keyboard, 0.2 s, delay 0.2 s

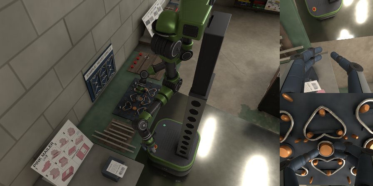R -50 1393 1114, -7 100 -3, 42 5 91, 33, tips 0 -26 128, 12 25 130, -12 25 130. L 8 1292 609, 0 100 0, 71 0 -70, 22, tips 0 20 146, 12 -19 147, -12 -19 147. Base. Camera 2211, -3 76 65, 100 4 0

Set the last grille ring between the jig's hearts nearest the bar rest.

R> d1 r20 w8 e1 z10 thumb 0 -3 0 index 0 2 0 middle 0 2 0
